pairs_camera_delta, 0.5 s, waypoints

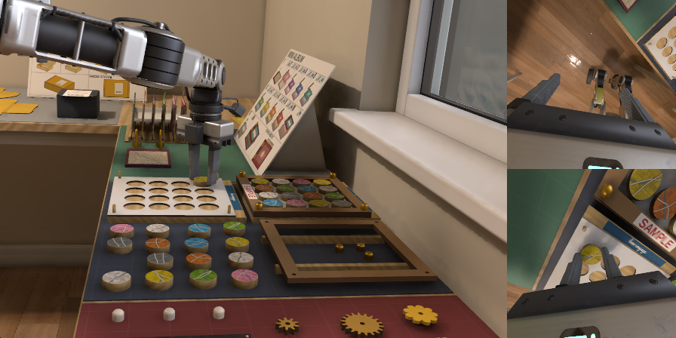R -104 15 1206, -7 96 27, 82 21 -53, 36. L -466 -243 1232, -7 96 27, 62 26 -74, 110. Base. Camera 384, 7 -96 -27

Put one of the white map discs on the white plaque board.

R: position x=+0 y=+1 z=+0 rotation rx=+0.4 ry=+0.4 rz=+0.4 grip=+15 | L: position x=+0 y=+0 z=+0 | base forward=+1 left=+0 turn_left=+0.0
